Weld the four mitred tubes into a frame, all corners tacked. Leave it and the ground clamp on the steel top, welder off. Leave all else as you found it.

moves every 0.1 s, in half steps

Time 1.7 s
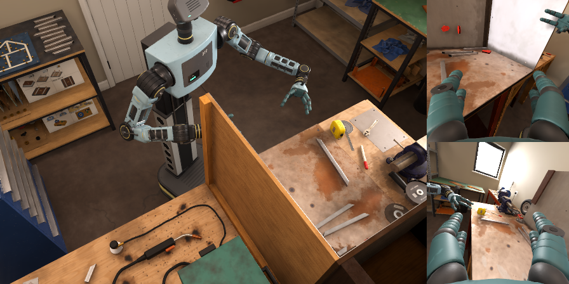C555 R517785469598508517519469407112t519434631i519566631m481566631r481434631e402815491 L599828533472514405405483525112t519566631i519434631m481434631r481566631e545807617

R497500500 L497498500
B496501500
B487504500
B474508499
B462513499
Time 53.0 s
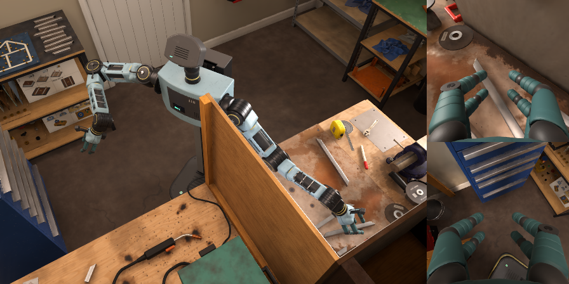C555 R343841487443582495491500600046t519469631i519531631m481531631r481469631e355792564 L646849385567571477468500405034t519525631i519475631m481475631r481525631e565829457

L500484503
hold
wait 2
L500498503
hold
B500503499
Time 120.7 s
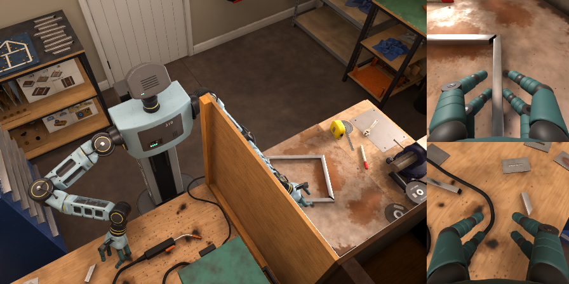C555 R397841351476582448409500542046t519469631i519531631m481531631r481469631e337792401 L599858421571571500499501400033t519525631i519475631m481484633r481514633e529835490

L499500507500502500500
L499500510
L500498511
L500498511
L500498511497500500500
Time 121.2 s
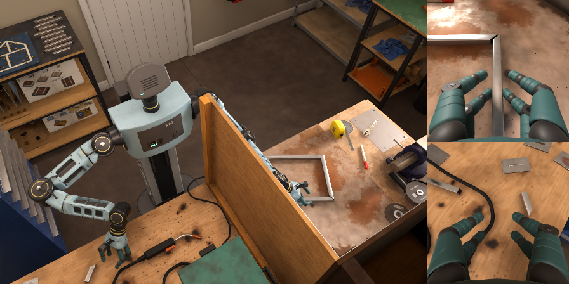C555 R397841351476582448409500542046t519469631i519531631m481531631r481469631e337792401 L599858422571571499498501400033t519525631i519475631m481485633r481514633e529836491

L500498511
L499498513
hold
hold
hold
hold
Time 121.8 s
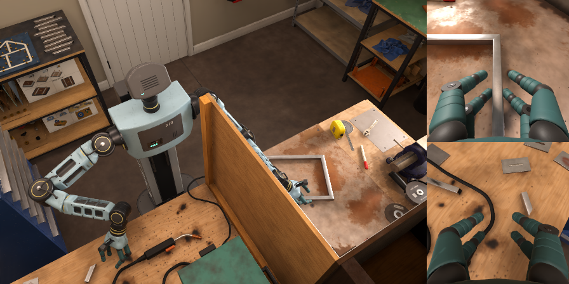C555 R397841351476582448409500542046t519469631i519531631m481531631r481469631e336792401 L599858424571571498498499400033t519525631i519475631m481485633r481515633e529836493

L500498503501502499500
L503498503
hold
L503498503501502501500
hold
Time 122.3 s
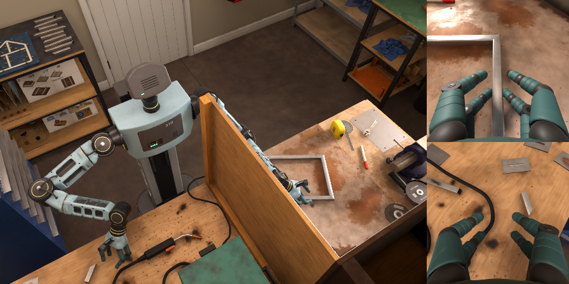C555 R397841351476582448409500542046t519469631i519531631m481531631r481469631e337792401 L599858424571571498497500400033t519525631i519475631m481485633r481515633e529836493

hold
L499498501500500500500
hold
Lm500511496r500497499
Lm500504499r500499500
Lt500501500i500499500m500499500r500501500
L500500503t500504500i500496500m500496500r500502499
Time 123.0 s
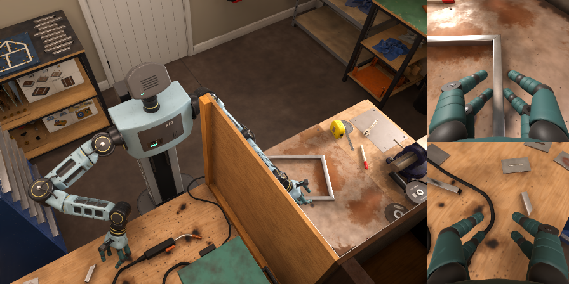C555 R397841351476582448409500542046t519469631i519531631m481531631r481469631e337792401 L599858424571571498497500400033t519525631i519475631m481484633r481517633e529836493

Lm500495500r500503499
L500500503t500499500i500500499
L499496501i500502500m500493499r500507499
L497474503m500493499r500508499
L496448502m500495499r500506499
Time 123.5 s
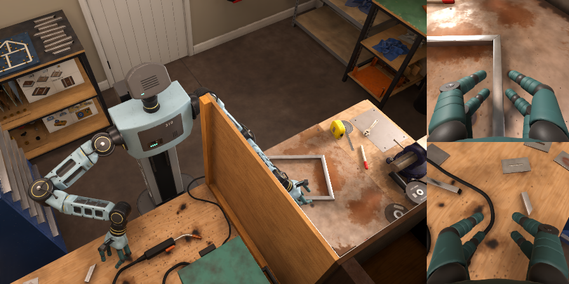C555 R397841351476582448409500542046t519469631i519531631m481531631r481469631e337792401 L599857424571571498497500400035t519525631i519474631m481476632r481523632e529836493

L489418503m500498499r500503499
L482400502
L483418503
hold
Lr500499500
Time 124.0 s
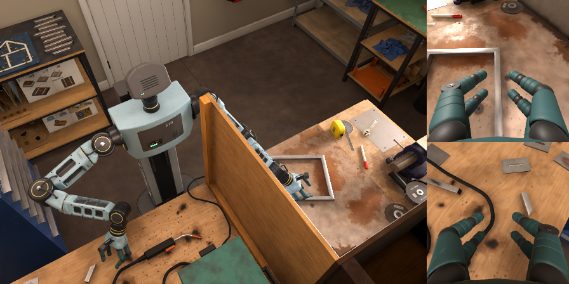C555 R397841351476582448409500542046t519469631i519531631m481531631r481469631e337792401 L597842424571571498497500400034t519525631i519475631m481475631r481526631e531834490

hold
hold
hold
L535514503e511488500
L570532504500498500500e518480495
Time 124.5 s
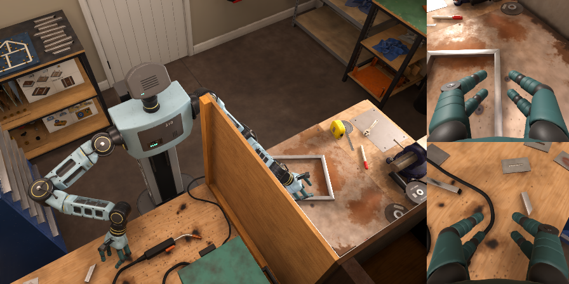C555 R397841351476582448409500542046t519469631i519531631m481531631r481469631e337792401 L599842424571571498497501400034t519525631i519475631m481475631r481525631e531833490

L599546507500496500500e524474489
L606552509e523472484
L592552506
L571550506499498499500
L544548505
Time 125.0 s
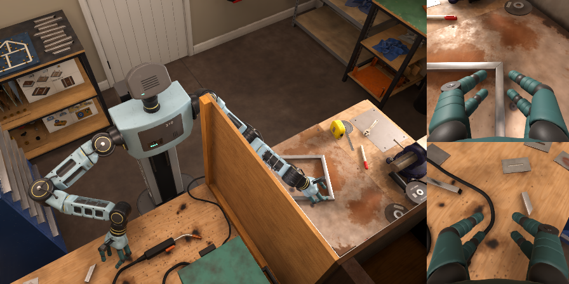C555 R397841351476582448409500542046t519469631i519531631m481531631r481469631e336792401 L617853425570571500499501400034t519525631i519475631m481475631r481525631e535828487

L523546505
L507534504
hold
hold
hold
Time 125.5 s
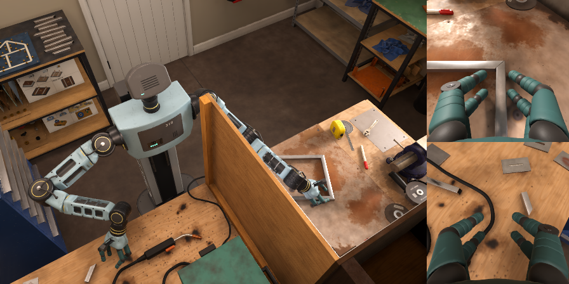C555 R397841351476582448409500542046t519469631i519531631m481531631r481469631e336792401 L618858425571571500499501400034t519525631i519475631m481475631r481525631e535829487

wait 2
L497498506
L496498507
L495498509499500501500
L495498509
L495498509
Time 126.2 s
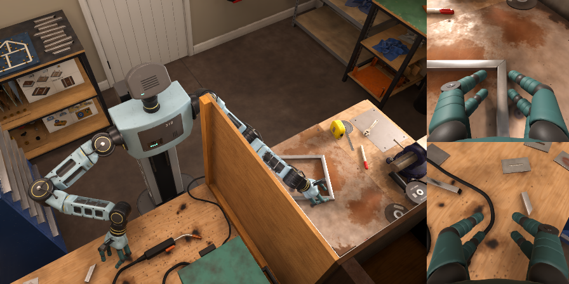C555 R397841351476582448409500542046t519469631i519531631m481531631r481469631e336792401 L618858426571571500499500400034t519525631i519475631m481475631r481525631e535829488

hold
hold
hold
hold
L501494499
L500486494499498499500
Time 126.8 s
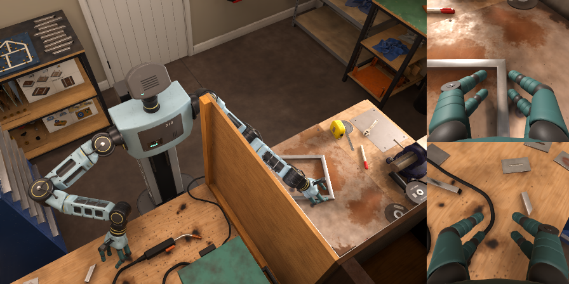C555 R397841351476582448409500542046t519469631i519531631m481531631r481469631e336792401 L618857426570571500499500400034t519525631i519475631m481475631r481525631e535830489

L497464494
L487440496
L467414500
L449402502e507494501
L453422503
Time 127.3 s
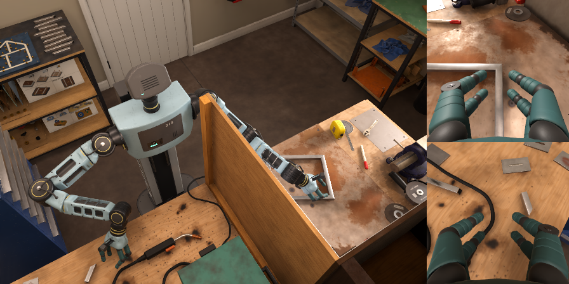C555 R397841351476582448409500542046t519469631i519531631m481531631r481469631e336792401 L613844425571570499500499400034t519525631i519475631m481475631r481525631e535829488

L468452503
hold
hold
L499498501
hold
hold
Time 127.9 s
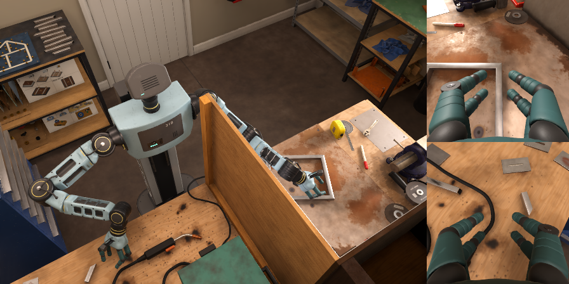C555 R397841351476582448409500542046t519469631i519531631m481531631r481469631e337792401 L610840425571571500500499400034t519525631i519475631m481475631r481525631e536828488

R499490501e501492499 L500490503e500490497
R499478501e501480499 L500478503e500476497
R499460501e501462499 L500460503e500458497
R499444504e501448499 L499442501e501446496
R500430503e501442499 L497432503e503440494
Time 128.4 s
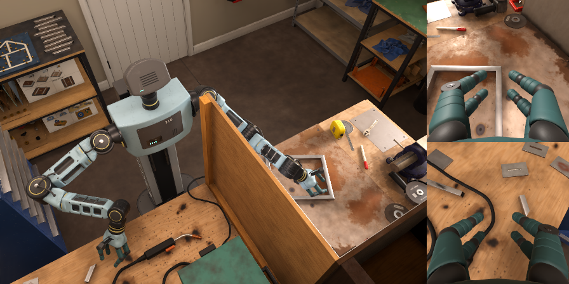C555 R397835351476582448409500542046t519469631i519531631m481531631r481469631e336787401 L610834425571571500500499400034t519525631i519475631m481475631r481525631e536823488

R500432503e501442499 L499432501e503438494
R499434501e501444499 L500434503e501438496
R499440501e501444499 L500440503e500438497
R499438501e501440499 L499436501e500438497
R499438501e503442497 L499438501e500438497
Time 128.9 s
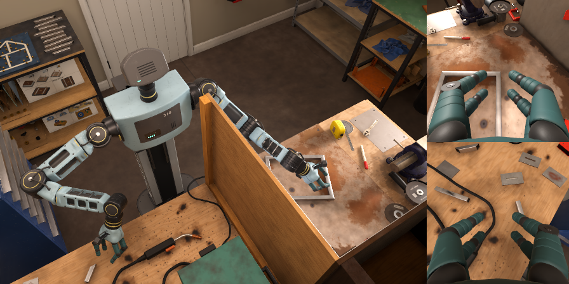C555 R397824351476582449409500542046t519469631i519531631m481531631r481469631e336776401 L610823426571571500500500400034t519525631i519475631m481475631r481525631e536812488

R499438501e503442497 L499440501e500438497
R500442503e503442497 L500442503e500440497
R500448503e503444497 L500448503e499442499
R500462503e503454497 L500462503e497452500
hold
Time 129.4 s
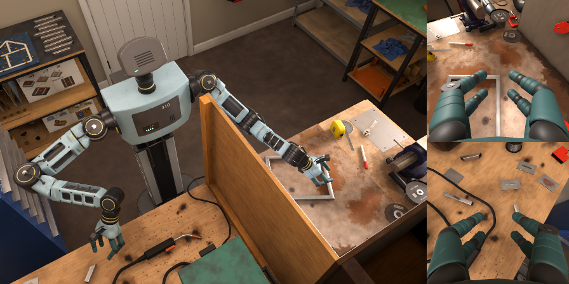C555 R397812351476582448409500542046t519469631i519531631m481531631r481469631e336764401 L610812425571571500500499400034t519525631i519475631m481475631r481525631e536800488

L497490503
R499496501
hold
hold
hold
B497499499
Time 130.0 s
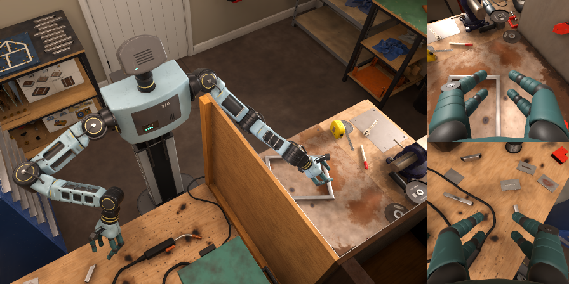C555 R397812351476582448409500542046t519469631i519531631m481531631r481469631e336763401 L610811425571571500500499400034t519525631i519475631m481475631r481525631e536799488

B488494494
B476487487
B469483483
L485488508 B472485485
B484491492
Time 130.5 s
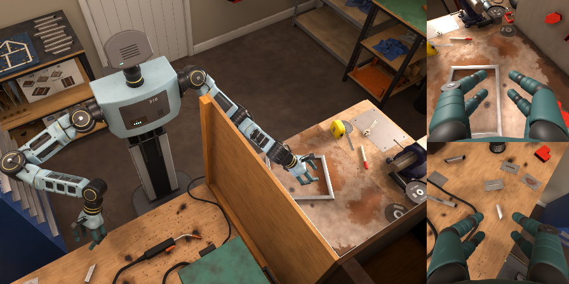C555 R377811361474582449411501546046t519469631i519531631m481531631r481469631e322762412 L594809426571570496496499400034t519525631i519475631m481475631r481525631e525799491

hold
hold
hold
hold
hold
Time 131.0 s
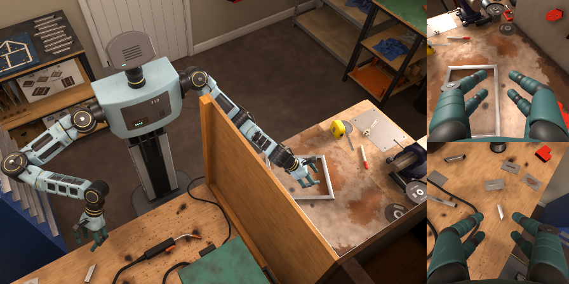C555 R381812359473582450411500546046t519469631i519531631m481531631r481469631e321763412 L597812424570571497496500400034t519525631i519475631m481475631r481525631e524799490

hold
R493498505
hold
hold
hold
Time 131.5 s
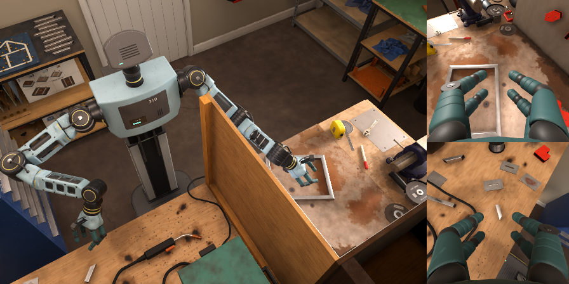C555 R379812360474582450411500546046t519469631i519531631m481531631r481469631e321763412 L596811424571571497496500400034t519525631i519475631m481475631r481525631e524799491

hold
hold
hold
R541504508497486500500t500495500i500504500m500505500r500496500 L503492508500516500500
R585510514496472499500 L506484514500530500500
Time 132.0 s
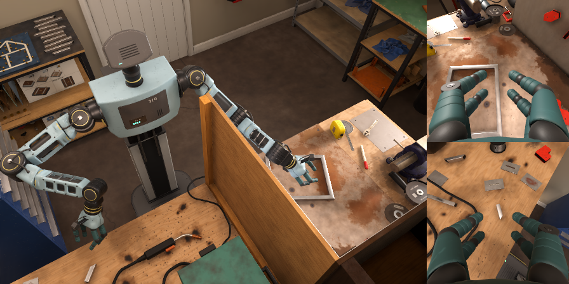C555 R381812360475582448410500544049t519467631i519532631m481533631r481467631e321763412 L595810425571571494493500400034t519525631i519475631m481475631r481525631e524799491

R623512521493458499500i500504500m500504500 L506476520500544500500
R635512524491454498500 L502472524500550500500
R638512524491452498500 L495472526500552500500
R638514524491452498500 L487472526500552500500
R638514522491450498500 L478472526500552500500e511500570
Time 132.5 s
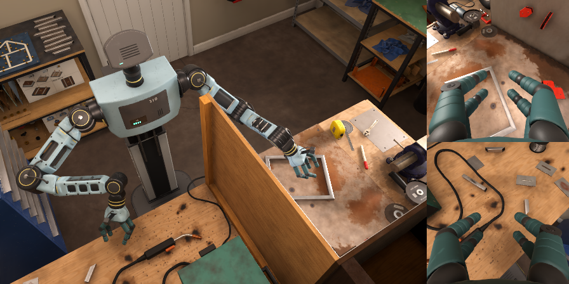C555 R408815364493579440401502515055t519464631i519535631m481535631r481465631e334773403 L595806429565571472460500408034t519525631i519475631m481475631r481525631e526801503

R638514522490450496500 L473474527500552500500e508498570
R640514523491450495500 L466476528500552500500e506498571
R638514524491452495500 L460478531500552500500
R638514524493452496500 L453478533500552500500
R638514522491452498500 L447480533500550500500
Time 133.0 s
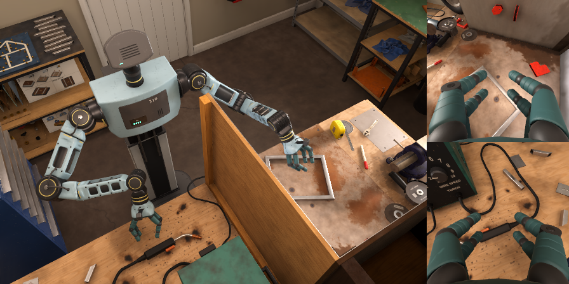C555 R436818368515576437402504482055t519464631i519535631m481535631r481465631e350780398 L588801434552570451431500427034t519525631i519475631m481475631r481525631e527801517

R637516520491450498500 L440482535500550500500
R637516520490450496500 L436484536500552500500
R637514520490450496500 L431486539500552500500
R637514520491450495500 L425486543500552500500
R637514520493450496500 L420488546500552503500
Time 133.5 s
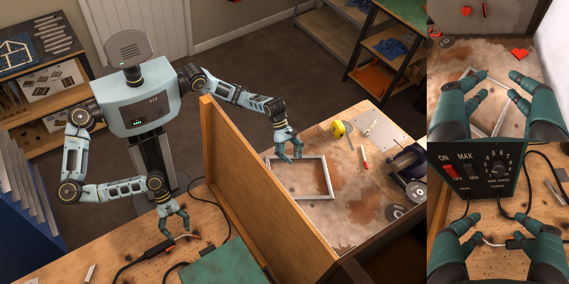C555 R464821372536572440413503451055t519464631i519535631m481535631r481465631e366783396 L575798440533570437411501455034t519525631i519475631m481475631r481525631e523802528

R637514520493450496500 L415490547501552501500
R635514519493452496500 L413490550501552501500
R635514519491452495500 L414492549501550501500
R635514519491452495500 L435494538500536503500
R628512518491452495500 L460496523500522503500
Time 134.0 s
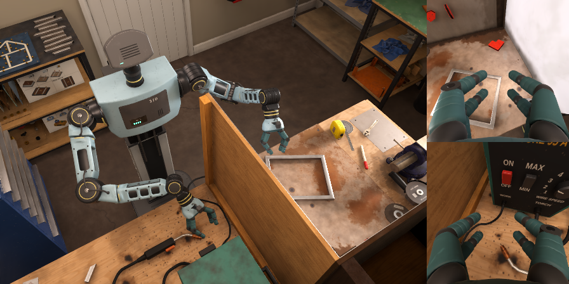C555 R491824376554568451433501426055t519464631i519535631m481535631r481465631e383784397 L559797449512570430401501484034t519525631i519475631m481475631r481525631e517805536

R592508512494464497500
R551504507
hold
hold
hold
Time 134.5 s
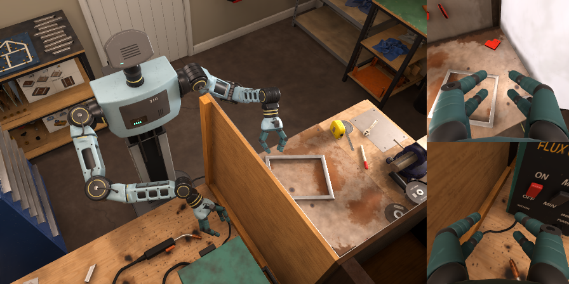C555 R501825377561567457443500418055t519464631i519535631m481535631r481465631e391783398 L558797449509571430401500487034t519525631i519475631m481475631r481525631e516805536

hold
hold
hold
hold
L496498499
hold
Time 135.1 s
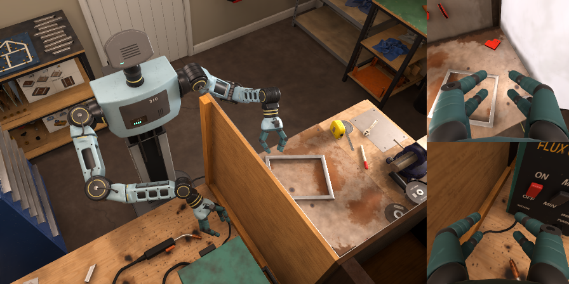C555 R501825377561567457443500418055t519464631i519535631m481535631r481465631e391783398 L558797449509571430401500487034t519525631i519475631m481475631r481525631e516805536

hold
hold
hold
R507496474
R515492451
R522488435499500499500
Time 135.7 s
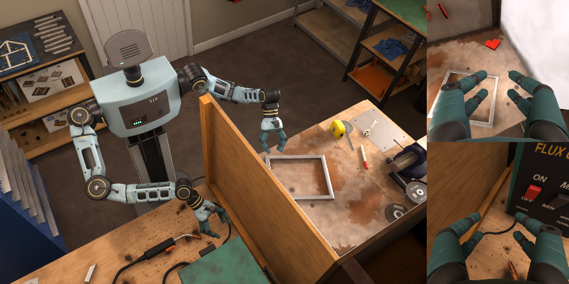C555 R502825375561567457443500418055t519464631i519535631m481535631r481465631e392782398 L558797449509571430401500487034t519525631i519475631m481475631r481525631e516805536

R522488435
R518490448
R513492463
R509494473
R508496480
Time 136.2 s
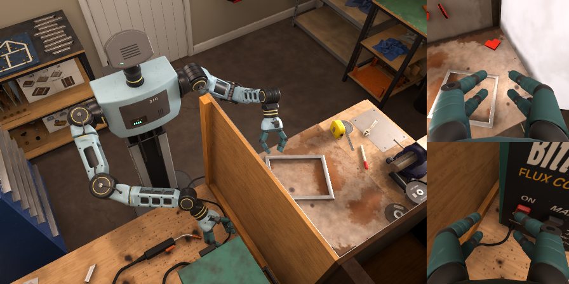C555 R506823365561567457443500418054t519464631i519535631m481535631r481465631e397779399 L558797449509571430401500487034t519525631i519475631m481475631r481525631e516805536

R505498486
R502498491
R495502512i500504500
R480504536i500504501
R469508569
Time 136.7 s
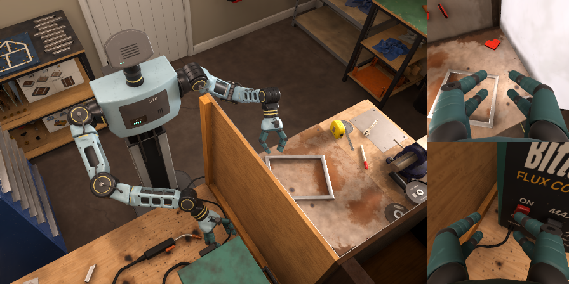C555 R506823365561567457442500418055t519464631i519535631m481535631r481465631e397779399 L558797449509571430401500487034t519525631i519475631m481475631r481525631e516805536

R457510591i500501500 L494498503
R465508579
Ri500499500
R491502522
hold
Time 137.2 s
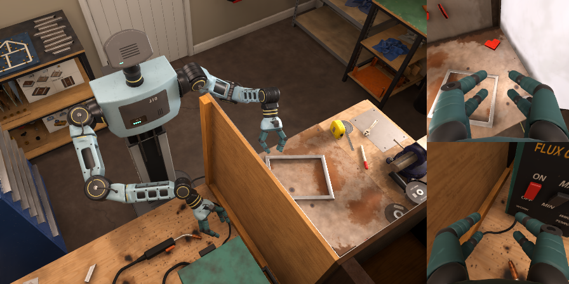C555 R501825377561566457442500418055t519464631i519536631m481535631r481465631e391783398 L558797449509570430401500487034t519525631i519475631m481475631r481525631e516805536

R497500503
hold
R490498502501498501500
R467502497502486507500
R440508491501474514500
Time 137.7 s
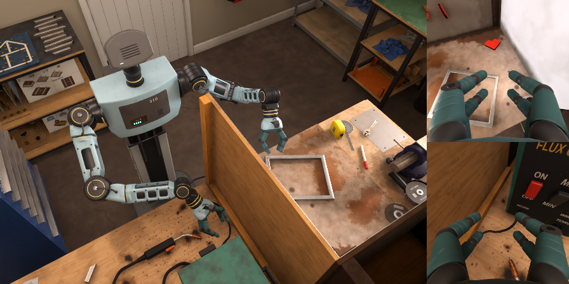C555 R500825377561567458444500417055t519464631i519536631m481535631r481465631e390782398 L558797449509571430401500487034t519525631i519475631m481475631r481525631e516805536

R419514485501462520500 L497498500
R409514484501456523500
R406514484501454523500
R405514485502454524500
R405514485502454524500
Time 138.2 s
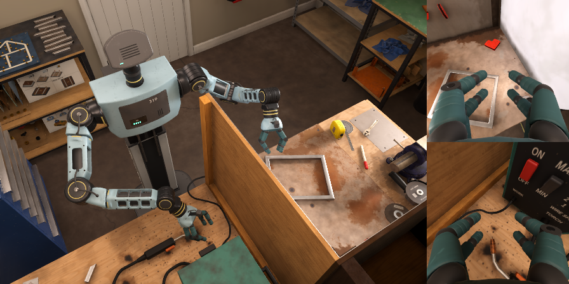C555 R484828374560576475469493405055t519464631i519536631m481535631r481465631e375777393 L558797449509571430401500487034t519525631i519475631m481475631r481525631e516805536

R406514487502454524500
R406514487502454524500
R405514485502454524500
R405514485502454524500
R405514485502454524500
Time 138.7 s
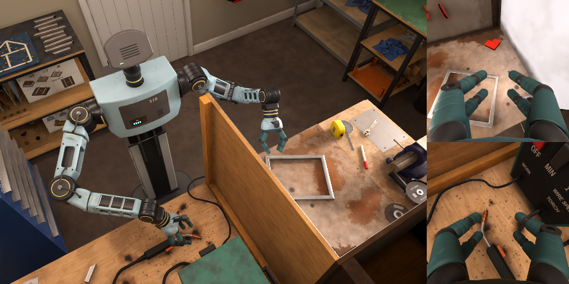C555 R466831372552585493500491400055t519464631i519536631m481535631r481465631e363772392 L558797449509571430401500487034t519525631i519475631m481475631r481525631e516805536

R405516485502454524500
R406516487502454524500
R407516485502454524500
R407514485502454524500
R407514485502454524500
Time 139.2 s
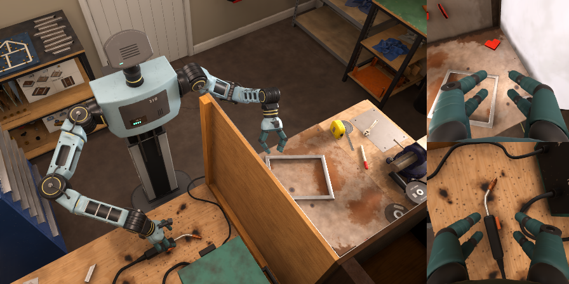C555 R450835369540592506528494404055t519464631i519536631m481535631r481465631e357770393 L558797449509571430401500487034t519525631i519475631m481475631r481525631e516805536

R412514486502456524500
R433510493502468518500
R460506496
hold
hold
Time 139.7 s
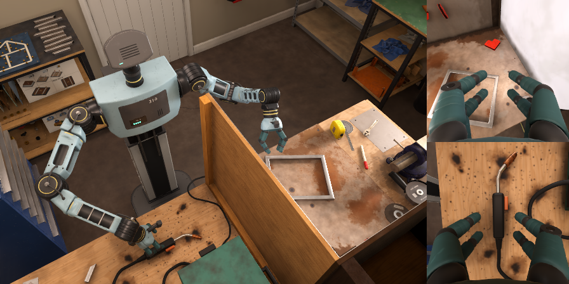C555 R436837367526596515549500413055t519464631i519536631m481535631r481465631e354769393 L558797449509571430401500487034t519525631i519475631m481475631r481525631e516805536

hold
hold
R494534497e508506500
R493568493
R491588492
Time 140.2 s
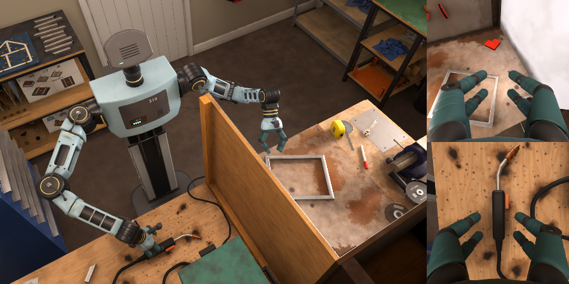C555 R435843367525596515550501413055t519464631i519536631m481535631r481465631e355770393 L558797449509571430401500487034t519525631i519475631m481475631r481525631e516805536

R491588492
R493574496
R496562499
R496554502
R497548503
